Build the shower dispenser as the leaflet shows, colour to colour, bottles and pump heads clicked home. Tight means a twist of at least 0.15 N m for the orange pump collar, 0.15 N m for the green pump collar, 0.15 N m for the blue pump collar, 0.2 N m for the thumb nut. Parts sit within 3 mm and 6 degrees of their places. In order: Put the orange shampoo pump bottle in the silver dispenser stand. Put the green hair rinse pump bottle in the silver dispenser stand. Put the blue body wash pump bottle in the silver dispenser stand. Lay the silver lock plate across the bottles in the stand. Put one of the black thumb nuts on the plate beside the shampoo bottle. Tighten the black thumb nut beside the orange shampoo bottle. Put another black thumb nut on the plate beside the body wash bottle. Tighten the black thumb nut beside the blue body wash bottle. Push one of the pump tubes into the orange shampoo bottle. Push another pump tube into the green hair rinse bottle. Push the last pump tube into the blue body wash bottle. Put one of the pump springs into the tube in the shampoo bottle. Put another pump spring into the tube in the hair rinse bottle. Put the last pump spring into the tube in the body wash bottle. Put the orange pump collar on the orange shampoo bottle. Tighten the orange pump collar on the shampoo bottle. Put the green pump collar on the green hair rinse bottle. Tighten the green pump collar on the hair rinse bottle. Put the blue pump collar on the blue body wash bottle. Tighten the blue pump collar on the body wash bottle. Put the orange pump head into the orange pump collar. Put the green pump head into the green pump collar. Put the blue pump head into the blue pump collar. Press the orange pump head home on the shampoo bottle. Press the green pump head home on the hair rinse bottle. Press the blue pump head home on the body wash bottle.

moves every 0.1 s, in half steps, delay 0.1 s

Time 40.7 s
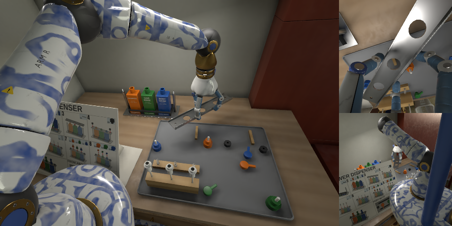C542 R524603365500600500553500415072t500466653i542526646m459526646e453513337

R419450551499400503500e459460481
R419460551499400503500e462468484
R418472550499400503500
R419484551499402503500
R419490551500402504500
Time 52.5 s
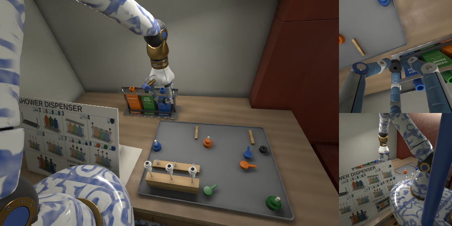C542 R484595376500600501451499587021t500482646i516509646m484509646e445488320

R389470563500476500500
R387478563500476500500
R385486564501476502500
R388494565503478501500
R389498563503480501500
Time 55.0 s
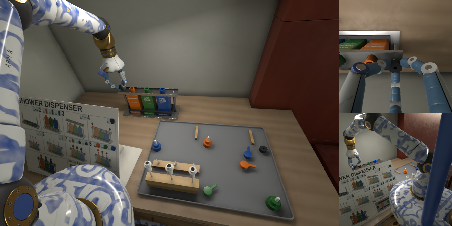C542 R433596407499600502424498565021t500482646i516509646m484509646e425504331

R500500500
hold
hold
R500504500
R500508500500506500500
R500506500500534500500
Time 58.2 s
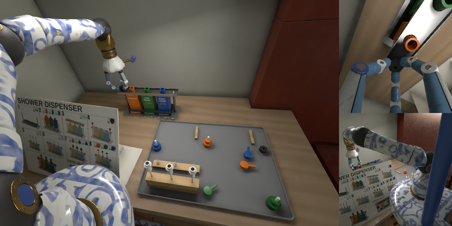C542 R433597407499600499487499401021t500481646i517508646m485509646e406521332

R498492501500494500500t500499500i501501500m499501500
R498490501502466499500t500499500i501501500m499501500
R500494500502434499500t500498500i501501500m498501500
R502496499502408499500t500494499i504502499m495503500
R502498499500392500500t500494499i505503499m494503500
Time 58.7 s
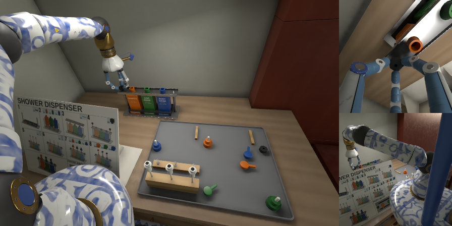C542 R433596407500600500504500400026t500479647i519511647m483510646e407519331

R502500499500386500500t500496500i504503500m495503500e510486498
R502500499500384500500i502502500
R502500499500382500500
R500498500500382500500
R500500500500384500500e515486499
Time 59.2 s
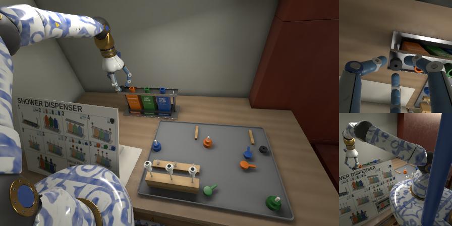C542 R433596407500600500591500458038t500473647i524514646m477513646e410514331

R500500500500384500500
R502500499500384500500
R502498499500384500500
R502498499500382500500e518488502
R500500500499382498500
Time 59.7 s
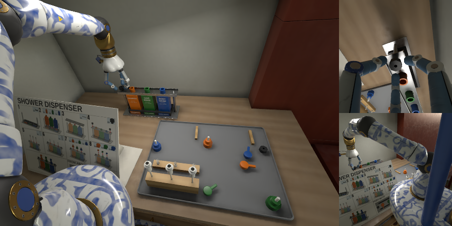C542 R433596407500600501581500559038t500473647i524514646m477513646e415510331

R500500500499384498500
R500500500498384501500
R500498500498384501500
R501498502500384500500
R500500500500384500500e518492502
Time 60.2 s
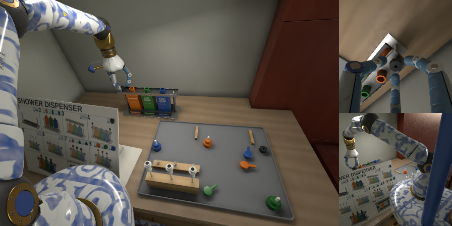C542 R433596407500600500499500600038t500473647i524514646m477513646e421506331

R500500500500384500500
R500500500500382500500
R500500500500382500500
R500500500500384500500
R500498500500384500500
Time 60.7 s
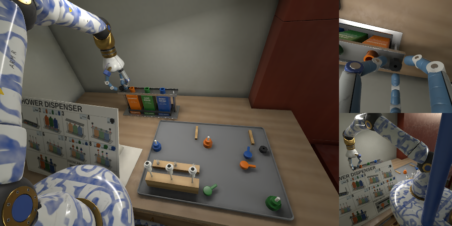C542 R433596407499600500407499538038t500473647i524514646m477513646e427504331

R501498497500384500500e520496501
R499500498500384500500
R497500499500384500500
R500500500500386500500
R502500499500396500500
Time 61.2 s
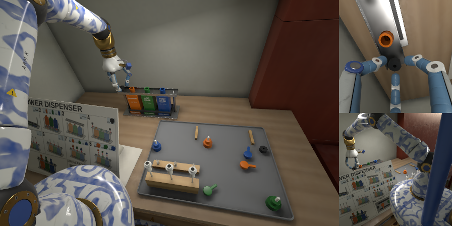C542 R432596407499600500421500438038t500473647i524514646m477513646e433503331

R500500500500416500500
R500508500500450500500
R500516500
R502514499
hold
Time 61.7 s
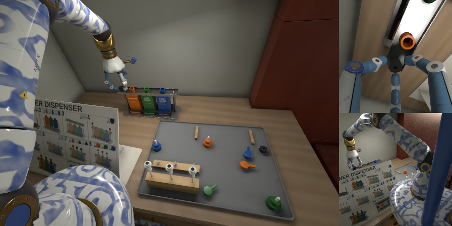C542 R433598407500600500471500404038t500473647i524514646m477513646e438503332

hold
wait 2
R500498500t500503500i498499500m502499500
R500496500t500505500i497498500m504498500
R500496500t500505500i497498500
Rt500505500i497498500m504498500
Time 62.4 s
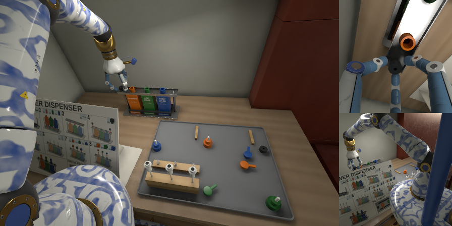C542 R433598407500600500471500404034t500475647i522513646m478513646e438503332

Rt500505500i497498500m504498500
R499498498500504500500t500500499i496498500m504497500
R499500498500532500500t500500499m504497500
R500500500500566500500i496498500m499500500e478500499
R502500499500594500500
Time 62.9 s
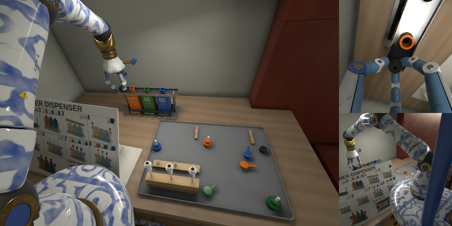C542 R433597407499600500463500407026t500477647i518510646m483510647e437503332

R500500500500608500500i499500500m502499499
R499500498500616500500t500511496i490495495m512493495
R499502496498618501500t500521491i479490488m521488488
R497504493498620501500t500527488i468485481m524486484
R497508493498620501500t500524489i460485480m516491489e468510499
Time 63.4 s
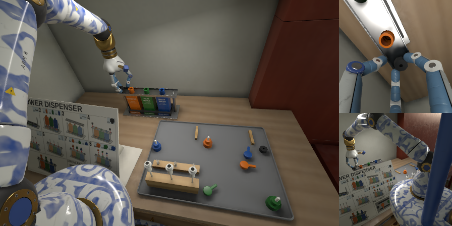C542 R433597408500600501406500466031t500473648i528510649m489507644e431503332

R493510494499622503500i453487479m506496496e468512499
R483508496500622504500t500514493m500500501e470514500
R486506497499622503500t500509496i476506493m499498502e473514502
R492506496499622503500t500506498i485509499m498497503e473514502
R492510496499620503500t500500501i492513503m492500507
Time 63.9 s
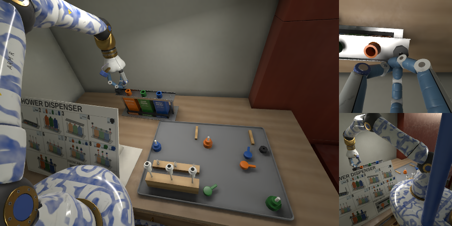C542 R434596408500600501424500565005t500492640i510488636m507500633e424506331

R486512497500618500500t500497503i497515506m489502510
R490508497500618500500t500500505i503518507m483504511
R494504496501620502500t500502505i499514506m487501510
R489508498500620500500m491499506e470516499
R487508499500618500500i497505502m494495504e467518497
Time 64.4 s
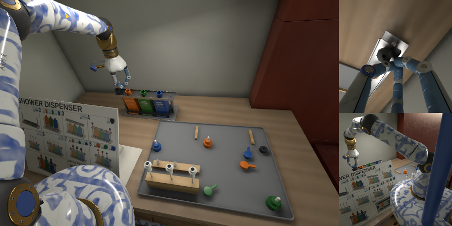C542 R435597407499600500531500595000t500496645i513501645m500508643e419508332

R490508497502618499500i495500500m496492503e471516498
R494508496500618500500i494499499m496492502e475516496
R493508494500618500500i493498499e476518498
R494508496500618500500i492498499e476518498
R494506496500618500500t500498501i491498498e478518499
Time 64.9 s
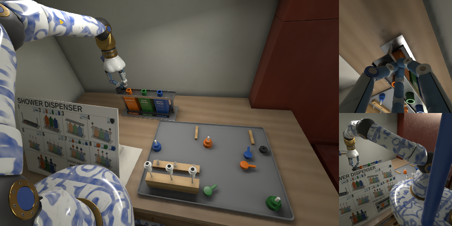C542 R434597407500600500598500518001t500498646i512504648m501510646e413513332

R494506496500616500500t500506497i486495492m505488495
R496504495500616500500t500514492i479491486m514484488
R494504496501618502500t500515492i477492485m514483488
R494504496501618502500t500514492i475493485m512483488e483518500
R494502496498614501500t500510493i478496487m507483491
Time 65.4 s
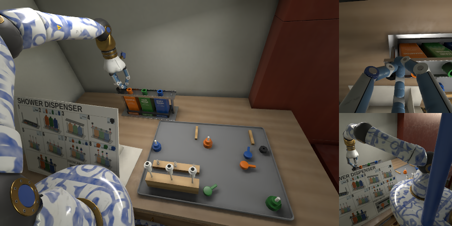C542 R434597407500600501564501423000t500499645i512498647m506509643e409516332

R492502496498602501500t500508495i480499490m502485495
R492504496500586500500t500510494i478500489m502485494
R492502496500552500500t500514491i473499485m506484491
Rt500515490i472499484m506484490
Rt500515490i472499484m507484490
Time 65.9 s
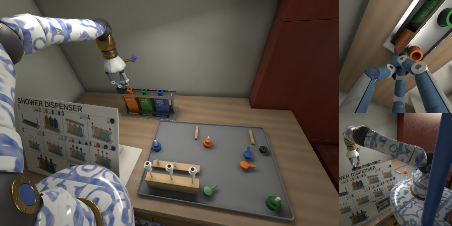C542 R434597407500600501490501400003t500500645i511491644m512505639e407520332

Rt500515490m507484490
Rt500514491i475499485m508486490
Rt500503496i482504491m499491496
Rt500485502i499513500m481502505
R492502496t500473504i513522503m467510508
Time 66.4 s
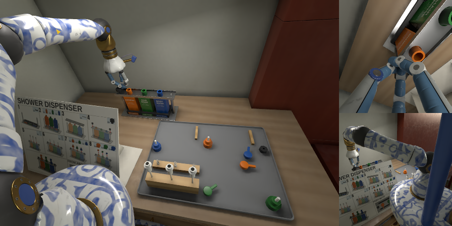C542 R434597407500600500487500401007t500505643i509488643m514504639e406520332

R492502496t500471505i515523504m466511510
Rt500480501i511518503m466514510
Rt500491500i505509501m462514511
Ri506508502m458515512
Rt500499500i508509503m454515512
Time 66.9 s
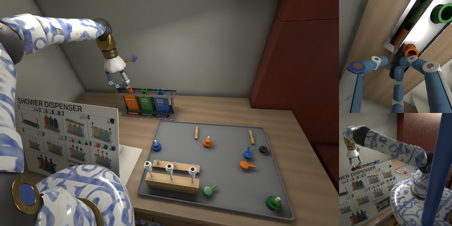C542 R435597407501600500487501401019t500474647i518507644m501506636e407520332

Rm455517511
R494512500i502502501m460516509
R494502500i500499500m461516508e496504500
R493490498m463516508e495500498
R496482500m479510505e497494497
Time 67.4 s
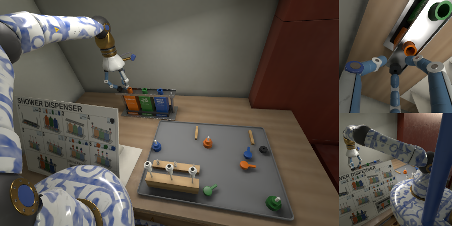C542 R433595407500600500487500401043t500472647i524515647m471514645e406519331

R500468500m517494500e503486497
R502478499m527490498e502492499
Rm524491498
Rm513495498
hold
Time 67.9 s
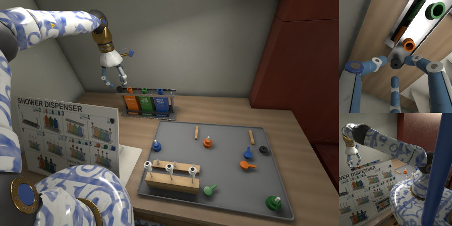C542 R433591407500600500487500401043t500472647i524514647m471516648e406518331

R500500500500496500500t500497500i502501500m500500499
R500500500500478500500t500495500i505502500m496502500
R500498500500454500500m495503500
R500498500500428500500
R500498500500408500500
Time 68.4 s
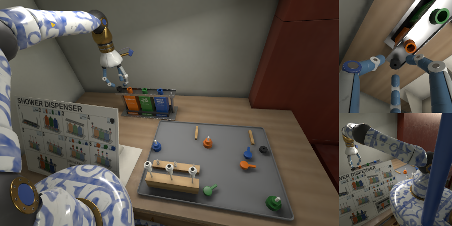C542 R433591407500600500504500400047t500468647i527516647m473516647e407517331

R500500500500400500500e511488500
R500500500500398500500
R500498500500396500500
R502498499500396500500
R502498499500398500500e511488500
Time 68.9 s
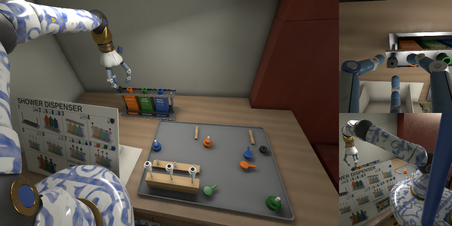C542 R433591407500600500574500432050t500467647i529516647m471517647e410513330

R500500500500398500500
R500500500500396500500
R500498500500396500500
R500498500499396498500
R500498500499398498500e511492502
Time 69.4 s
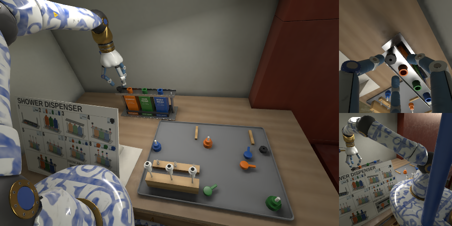C542 R433591407500600501596500529050t500467647i529516647m471517647e414509330

R500500500498398501500
R500500500498396501500
R503500501500396500500
R502498499500398500500
R500500500500398500500
